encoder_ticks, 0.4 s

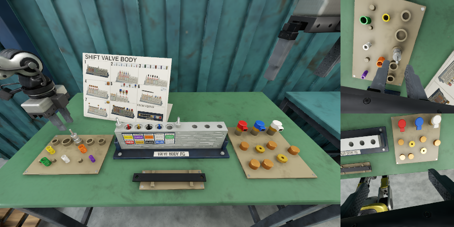R joints -20 122 48 105 -54 103 -142, 350 -307 333, 0 0 -100, 0 -100 0, 110. L joints 114 48 -123 85 -73 77 -67, 502 308 119, 1 0 -100, 99 -13 1, 30. Torso joints 438. Base. Head -8 40. Camera 124 -11 441, 76 -10 -64, -13 -99 0
1818,3436,2596,3245,1435,3216,433,110,3344,2596,644,3013,1223,2919,1283,30,438,0,0,2048,1960,2502

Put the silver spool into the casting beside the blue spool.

1818,3436,2596,3245,1435,3217,433,110,3314,2591,639,3011,1208,2894,1288,30,438,0,0,2048,1960,2502
